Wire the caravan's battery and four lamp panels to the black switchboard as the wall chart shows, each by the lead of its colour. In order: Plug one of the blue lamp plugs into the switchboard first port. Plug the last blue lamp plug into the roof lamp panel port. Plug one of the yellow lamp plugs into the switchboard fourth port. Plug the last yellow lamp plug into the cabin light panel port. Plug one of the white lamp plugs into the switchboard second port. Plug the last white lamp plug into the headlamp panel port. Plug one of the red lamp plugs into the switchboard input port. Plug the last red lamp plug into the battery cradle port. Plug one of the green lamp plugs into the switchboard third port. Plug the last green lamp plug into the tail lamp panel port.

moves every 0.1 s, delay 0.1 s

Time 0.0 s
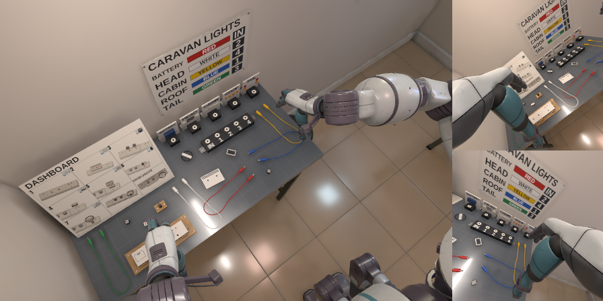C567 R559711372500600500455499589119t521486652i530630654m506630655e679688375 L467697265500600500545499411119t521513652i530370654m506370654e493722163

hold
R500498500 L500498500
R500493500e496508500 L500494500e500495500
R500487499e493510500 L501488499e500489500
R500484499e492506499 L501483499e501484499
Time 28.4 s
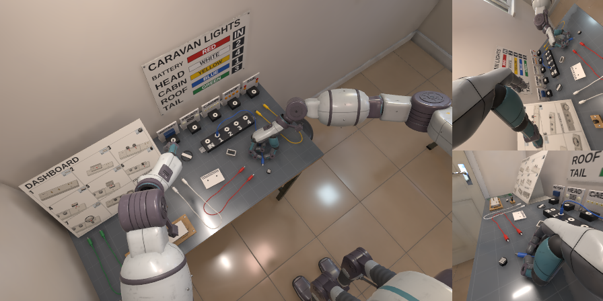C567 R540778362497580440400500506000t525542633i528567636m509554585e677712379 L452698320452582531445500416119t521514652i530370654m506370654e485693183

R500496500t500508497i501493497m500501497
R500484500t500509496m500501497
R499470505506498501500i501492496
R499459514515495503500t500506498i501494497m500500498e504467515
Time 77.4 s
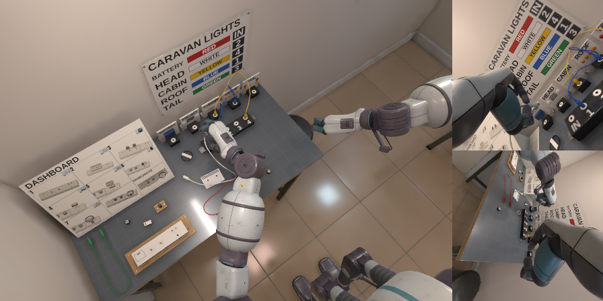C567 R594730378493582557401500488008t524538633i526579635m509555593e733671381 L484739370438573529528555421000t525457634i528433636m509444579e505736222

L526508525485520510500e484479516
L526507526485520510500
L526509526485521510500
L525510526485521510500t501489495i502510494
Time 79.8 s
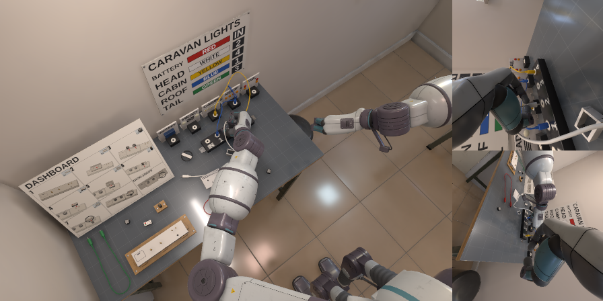C567 R594730378493582557401500488008t524538633i526579635m509555593e733671381 L504761395435565539449501414000t524457634i527433637m509444579e494716243

L500500499500500499500
L500500499500500498500
L501501498500500498500
L501503499
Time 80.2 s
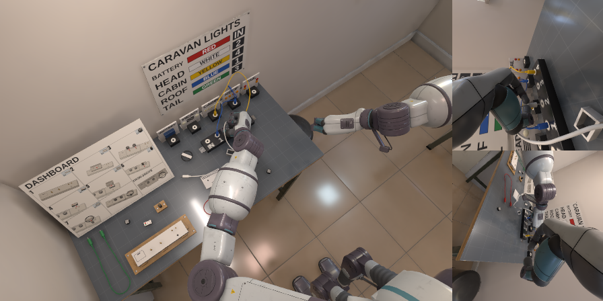C567 R594730378493582557401500488008t524538633i526579635m509555593e733671381 L504761395436566539449501414000t524457634i527433637m509444578e493716243

L500506500
L500506500
L500505500
L500505500t502487494i503512493
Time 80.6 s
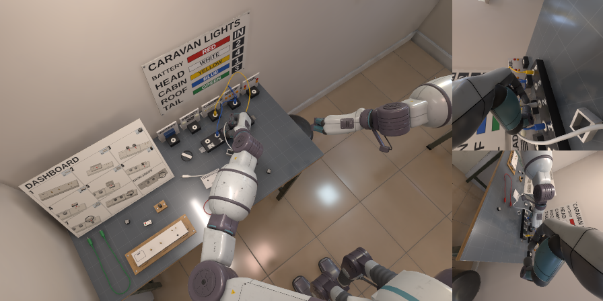C567 R594730378493582557401500488008t524538633i526579635m509555593e733671381 L504763394436566539449502414000t524457634i527433637m509444578e494717242

L500505500
L499505499t502485493i502514492
Lt503483491i498515490
Lt504481490i500517488
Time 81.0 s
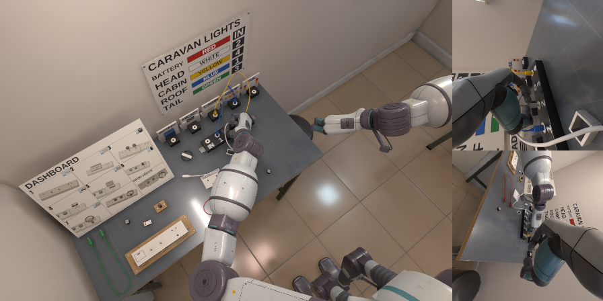C567 R595730378493582557401500488008t524538633i526579635m509555593e733671381 L504764394436566539449502414000t522457634i531433637m509444578e494717243

L500502500t505479489i504519487
L500503500t505478487i504521485
L500506500
L499509499
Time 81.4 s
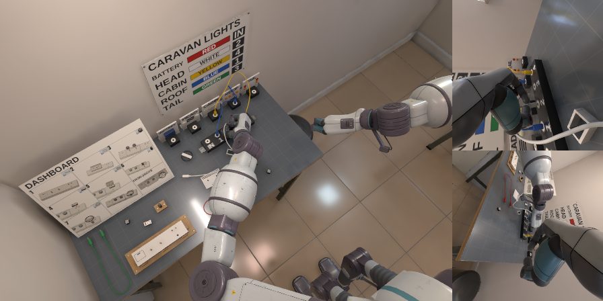C567 R594730378493582557401500488008t524538633i526579635m509555593e733671381 L504764394436566539449502414000t522457634i528433637m509444578e494717242

L499510499
L499510499
L499511499
L499511498
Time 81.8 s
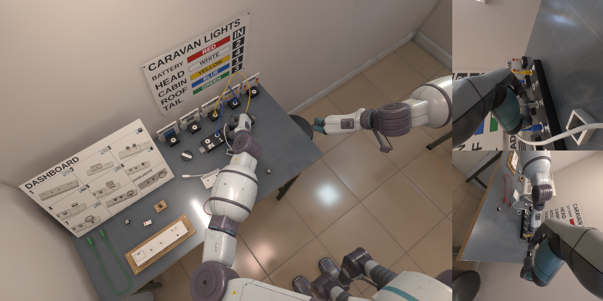C567 R595730378493582558401500488008t524538633i526579635m509555593e733671381 L504765394436566540449502414000t521457634i528433637m509444578e495718242

L498511498
L497508499
L497508499
L497508500
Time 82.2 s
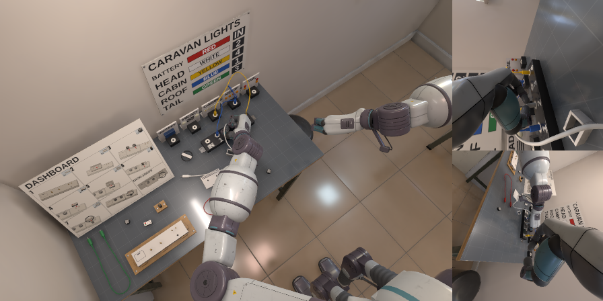C567 R594730378493582557401500488008t524538633i526579635m509555593e733671381 L504766394436566540449502414000t521457634i528433637m509444578e495718242

L498508500
L499508500
L499508499
hold
L499508499
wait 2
L499505499t506480489i504519487m500500501
L499503499t505490494i502507493m500501506
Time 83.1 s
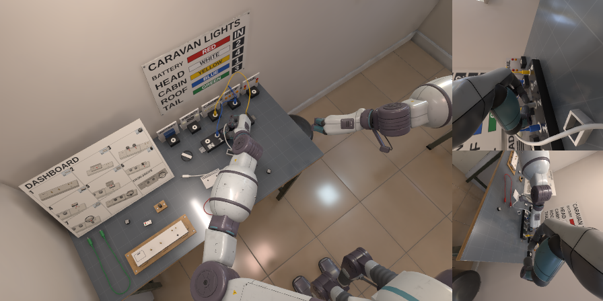C567 R594730378493582557401500488008t524538633i526579635m509555593e733671381 L504766394436566539449502414000t521457634i528433637m509444578e495719242

L499501499t504501498i500494497m500501511
Lt503506499i498489498m500498509
L501500499t503507501i498489500m500500508
Lt501506501
